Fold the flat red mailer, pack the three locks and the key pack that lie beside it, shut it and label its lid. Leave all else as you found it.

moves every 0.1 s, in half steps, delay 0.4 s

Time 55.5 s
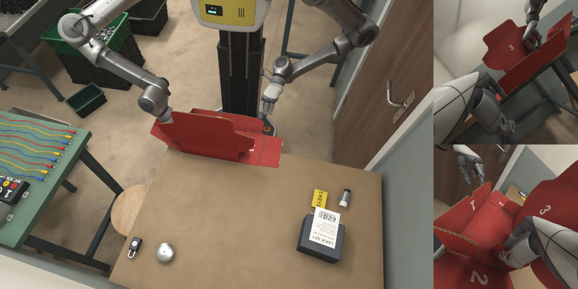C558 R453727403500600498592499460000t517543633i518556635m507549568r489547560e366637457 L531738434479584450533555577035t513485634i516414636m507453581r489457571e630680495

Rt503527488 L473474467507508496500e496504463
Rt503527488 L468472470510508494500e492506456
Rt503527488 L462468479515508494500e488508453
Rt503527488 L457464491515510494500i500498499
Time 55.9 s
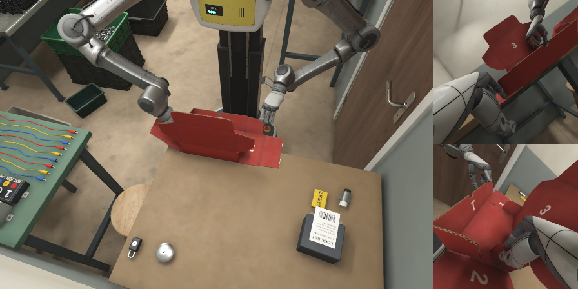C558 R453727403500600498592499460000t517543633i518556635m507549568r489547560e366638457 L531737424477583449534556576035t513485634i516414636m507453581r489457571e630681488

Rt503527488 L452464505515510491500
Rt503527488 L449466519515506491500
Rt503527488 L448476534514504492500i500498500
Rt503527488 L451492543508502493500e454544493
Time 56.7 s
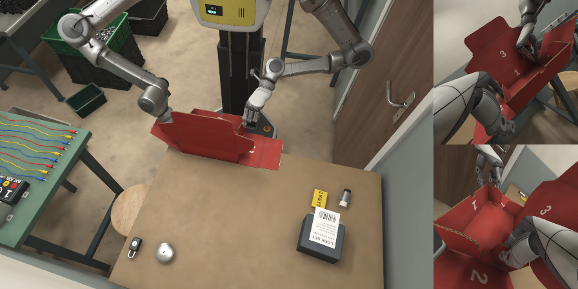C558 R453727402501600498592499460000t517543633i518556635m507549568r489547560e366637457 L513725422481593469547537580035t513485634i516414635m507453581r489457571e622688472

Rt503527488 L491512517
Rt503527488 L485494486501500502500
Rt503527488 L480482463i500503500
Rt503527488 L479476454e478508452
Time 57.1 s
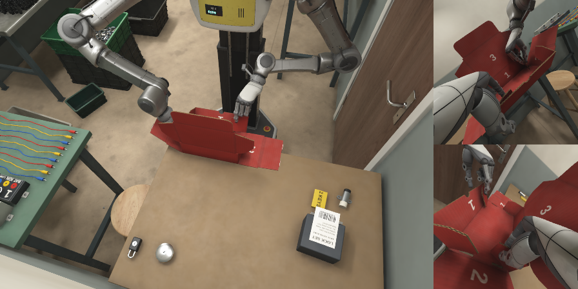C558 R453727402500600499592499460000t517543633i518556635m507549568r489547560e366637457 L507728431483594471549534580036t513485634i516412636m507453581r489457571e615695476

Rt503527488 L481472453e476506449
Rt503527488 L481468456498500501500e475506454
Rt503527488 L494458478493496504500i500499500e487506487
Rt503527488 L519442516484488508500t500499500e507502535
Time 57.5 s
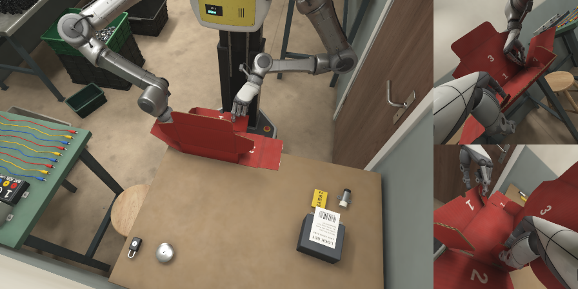C558 R453728403500600499592499460000t517543633i518556635m507549568r489547560e366637456 L504727429482594471548534580036t513485634i517413635m507453581r489457571e612697475

Rt503527488 L551452535480484510500
Rt503527488 L583486525482484509500
Rt503527488 L598514509485484506500e591434562
Rt503527488 L600524503487484505500e584426547
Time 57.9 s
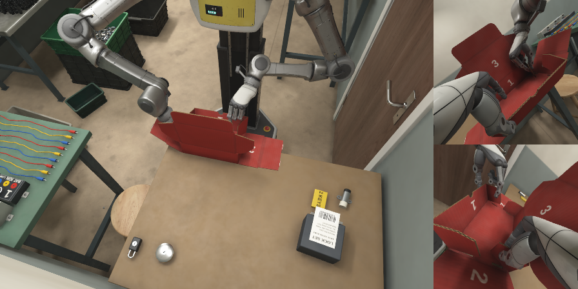C558 R453728402501600499592499460000t517543633i518556635m507549568r489547560e366637457 L500720421481593469547536580035t513485634i517415636m507453581r489457571e608698467

Rt503527488 L585522503489486504500e566436537
Rt503527488 L565516503490490503500e544452527
Rt503527488 L538510501494494501500e525470515
Rt503527488 L514504501e509488507
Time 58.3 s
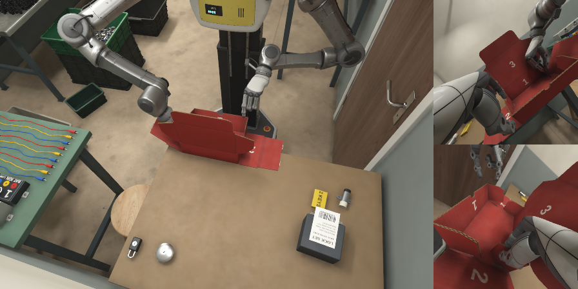C558 R453728403500600499592499460000t517543633i518555635m507549568r489547560e366637456 L516715425480587455535549580035t513484634i516414635m507453581r489457571e621690481

Rt503527488 Le501498502
Rt503527488 L500500500
Rt503527488
Rt503527488 L504510500497498502500t500504500i500496500
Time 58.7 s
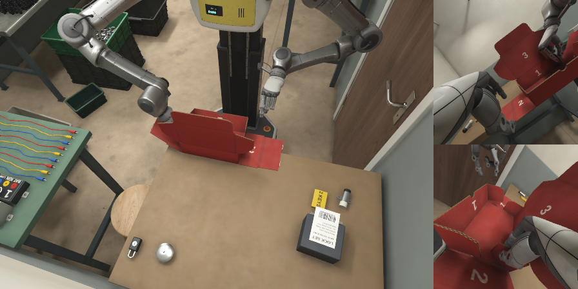C558 R453728403500600499592499460000t517543633i518556635m507549568r489547560e366637456 L530718426481583447527556578035t513484634i516414635m507453581r489457571e632679487

R497518502505500501500t503527488 L512528500489494504500t499508500i500492500
R496518500507500500500t503527488 L519548500481492504500t499511500i500490500
Rt503527488 L525562499477490504500t498511500i500489500e490514511
Rt503527488 L528570497474490506500t498511500i500489500
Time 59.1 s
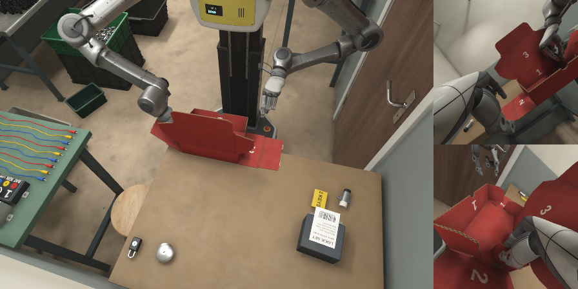C558 R453728403501600499592499460000t517543633i518555635m507549568r489547560e366637456 L531718426482583447527556578035t513484634i516414635m507453581r489457571e632678487

Rt503527488 L529572494474490506500t498511500i500490500
Rt503527488 L529574494473490505500t498511499i500492499
Rt503527488 L528572492473490505500t499508499i500492499
Rt503527488 L525572492474488506500
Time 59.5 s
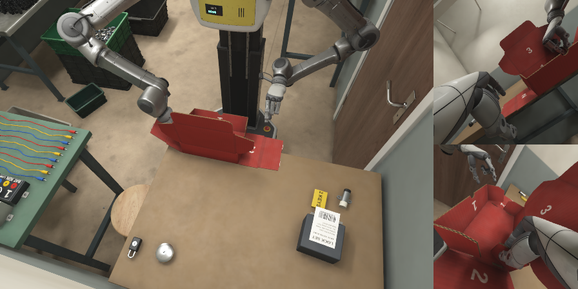C558 R453727403501600500592499460000t517543633i518555635m507549568r489547560e367636456 L536729425483573434520568570053t511496634i516401636m507453581r489457571e630680490

Rt503527488 L527572491475488505500
Rt503527488 L523564491479490503500
Rt503527488 L518554491483492503500
Rt503527488 L510536485489494502500
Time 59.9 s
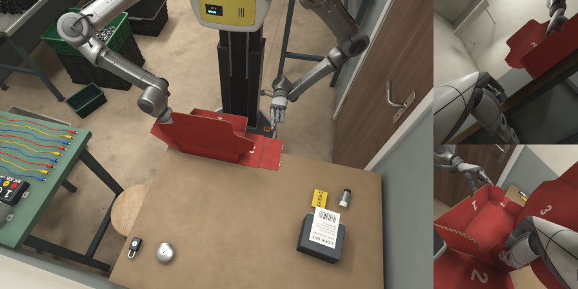C558 R453727403501600500592499460000t517543633i518555635m507549568r489547560e367636456 L542745423485556418511583555072t509509633i516389635m507453581r489457571e624688491

Rt503527488 L497518472
Rt503527488 L490506460
Rt503527488 L488502453
Rt503527488 L489492458503500501500
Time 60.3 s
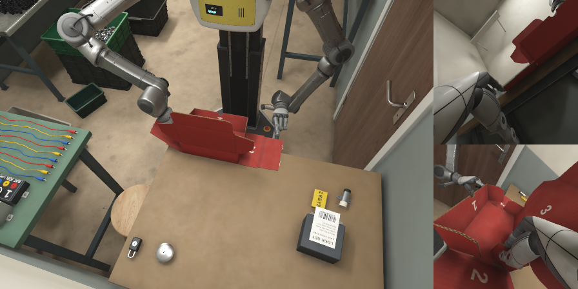C558 R453727403501600500592499460000t517543633i518555635m507549568r489547560e367636456 L547757421489541409505591540073t509510633i516388634m507453581r489457571e612697490

Rt503527488 L490474468504502500500
Rt503527488 L495454484506504499500
Rt503527488 L498436497509504499500
Rt503527488 L496426505511506498500
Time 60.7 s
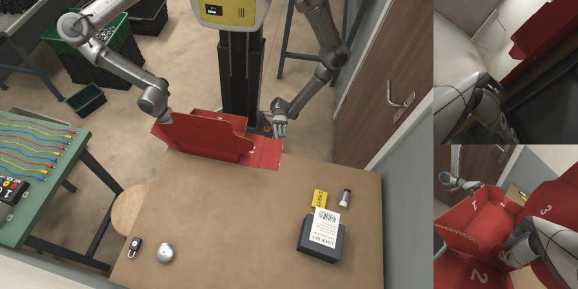C558 R453727403501600500592499460000t517543633i518555635m507549568r489547560e367636456 L545758412489540409505591540073t509510633i516388634m507453581r489457571e608700486

Rt503527488 L488422507515510498500
Rt503527488 L480422510519512496500
Rt503527488 L474422511522514494500i500498499e550452491
R498520504t503527488 L467426511526516494500
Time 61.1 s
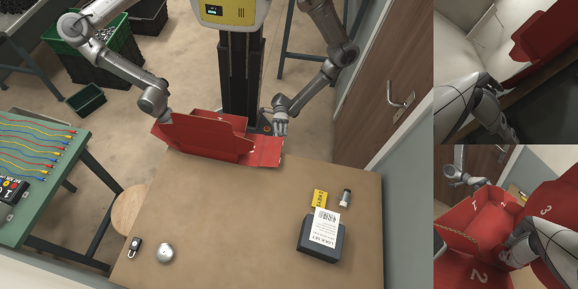C558 R453727402501600500592499460000t517543633i518556635m507549568r489547560e367636456 L544747409488546412506589546073t509510633i516389635m507453581r489457571e615695484

Rt503527488 L458432509528516492500i500497499
Rt503527488 L453438507528516492500
Rt503527488 L450442506530514491500
Rt503527488 L448448503527510491500e487512475
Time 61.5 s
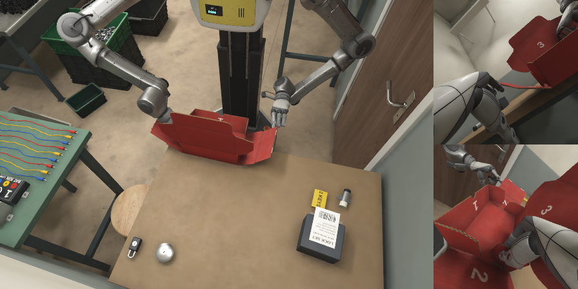C558 R453728402501600500592500460000t517543633i518555635m507549568r489547560e367636455 L539731412482561423515579559072t509510633i516390635m507453581r489457571e626685484

Rt503527488 L445456502525508492500e471528464
Rt503527488 L448464499523504491500e460538461
Rt503527488 L452470498518502491500i501500500
Rt503527488 L465480500513502495500i501501500
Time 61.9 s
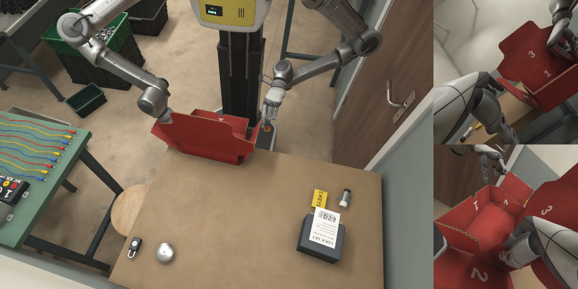C558 R453728402501600501592500460000t517543633i518555635m507549568r489547560e367636455 L529719414479578441526563573074t509510633i516387634m507453581r489457571e630681483

Rt503527488 L485490502507502496500i501501500
Rt503527488 Li501502500
Rt503527488 L500500500i501503501
Rt503527488 Li501504501
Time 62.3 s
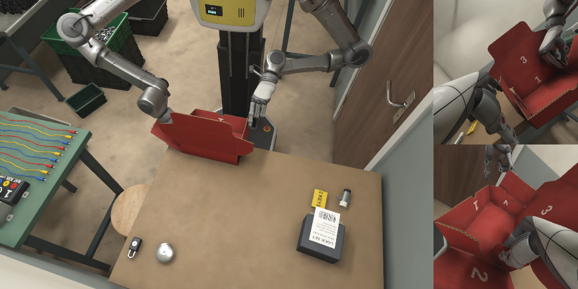C558 R453728402501600501592500460000t517543633i518555635m507549568r489547560e367636455 L518712414482587455531549581073t509510633i516387634m507453581r489457571e622688475

Rt503527488 Li501505502
Rt503527488 Li501506502
Rt503527488 Li501506502
Rt503527488 Li501505501
Rt503527488 Li501504501
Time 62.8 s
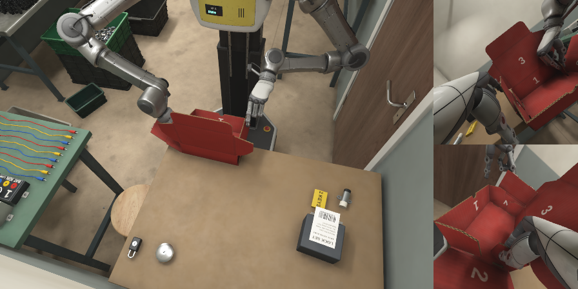C558 R453728402501600501592500460000t517543633i518555635m507549568r489547560e367636455 L517711414483588456532547582072t509510633i516390634m507453581r489457571e620690473

Rt503527488 L487504494497498502500
Rt503527488 L474508488493494504500
Rt503527488 L467510492490490503500
Rt503527488 L463512501489488502500
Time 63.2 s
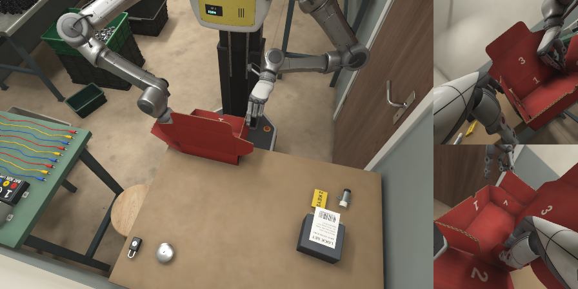C558 R453728402501600501592500460000t517543633i518555635m507549568r489547560e367636455 L517711414483588456532547582069t509510633i517396636m507453581r489457571e620690473

Rt503527488 L465516507490488503500i501498500
Rt503527488 L467520508492490502500e457530514
Rt503527488 L472522508494492501500i502497500e463522508
Rt503527488 L475520505496494500500
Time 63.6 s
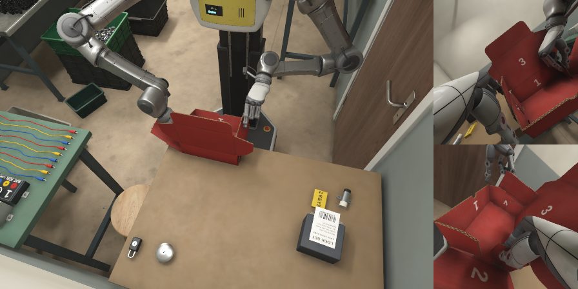C558 R453728402501600501592500460000t517543633i518555635m507549568r489547560e367636455 L513713412483586452528551581067t509510633i517399637m507453581r489457571e614695474

Rt503527488 L484514505i502499500
Rt503527488 L494508501500500500500i502500500
Rt503527488 Li502499500
Rt503527488 Li502499500
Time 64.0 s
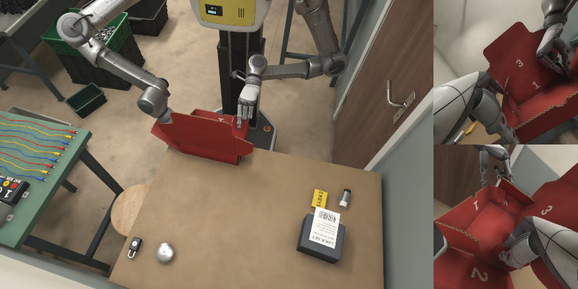C558 R453728402501600501592500460000t517543633i518555635m507549568r489547560e367636455 L507716413486582445520557580069t509510633i516396636m507453581r489457571e604702478

Rt503527488 Lt500499500i502502500
Rt503527488 Lt501493501i502507502
Rt503527488 Lt502484502
Rt503527488 Lt503482502
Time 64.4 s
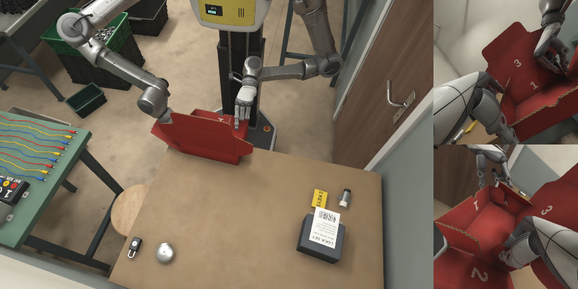C558 R453728402501600501592500460000t517543633i518555635m507549568r489547560e367636455 L505718414487581443518559579071t509510633i516393636m507453581r489457571e601704479

Rt503527488 Lt503482500
Rt503527488 Lt504478499
Rt503527488 Lt504477497
Rt503527488 Lt504477496
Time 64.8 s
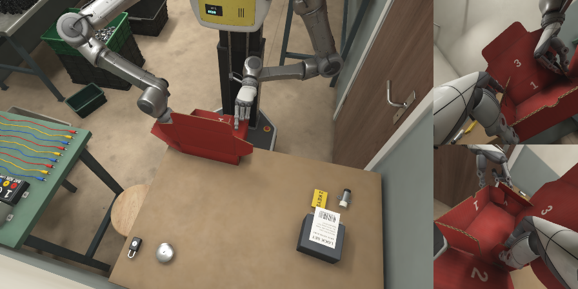C558 R453728402501600501592500460000t517543633i518555635m507549568r489547560e367636455 L505718414486581443518558579063t510503634i517394636m507453581r489457571e601704479

Rt503527488 Lt504481496
Rt503527488 Lt502489497
Rt503527488 Lt500501500
Rt503527488
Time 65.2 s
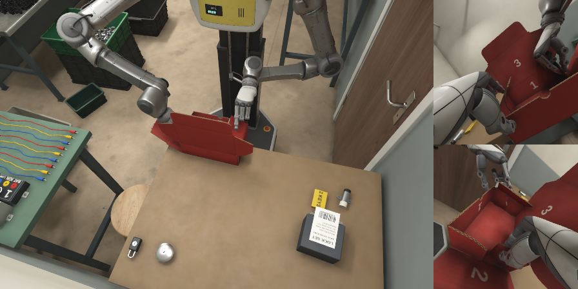C558 R453728402501600501592500460000t517543633i518555635m507549568r489547560e367636455 L505718414486581443518558579041t513481634i517394636m507453581r489457571e601703479

Rt503527488
Rt503527488 Lt497519502
Rt503527488 Lt496525502
Rt503527488 Lt496526501
